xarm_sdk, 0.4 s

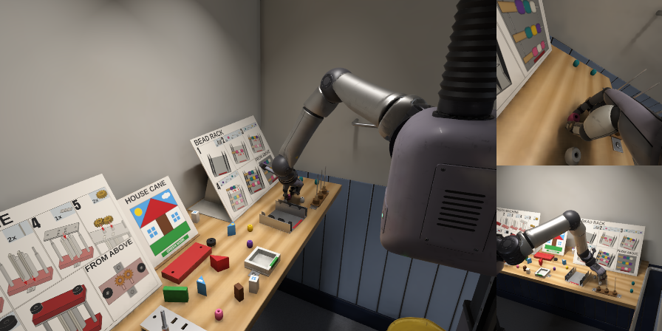R 431 -464 14, 24 -11 -97, -43 -90 0, 3, tips 13 28 104, 13 52 105, 5 37 54, -8 35 48. Base. Camera 148 480 522, 40 -84 -36, -91 -42 -2
arm.set_servo_cartesian([430.7, -463.5, 14.2, -179.8, -15.1, -25.5])
arm.set_gripper_position(37)
arm.move_thumb(13.0, 28.5, 104.2)
arm.move_index(13.3, 52.3, 105.2)
arm.move_middle(5.4, 36.8, 53.5)
arm.move_ring(-8.5, 34.7, 48.2)
base.move(0.0, 0.0, 0.0)

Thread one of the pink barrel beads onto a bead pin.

arm.set_servo_cartesian([431.1, -465.2, 14.4, -179.9, -15.0, -25.6])
arm.set_gripper_position(0)
arm.move_thumb(13.7, 39.0, 101.1)
arm.move_index(14.8, 41.8, 101.8)
arm.move_middle(5.4, 37.8, 52.3)
arm.move_ring(-8.5, 35.8, 47.0)
base.move(0.0, -0.1, 0.0)
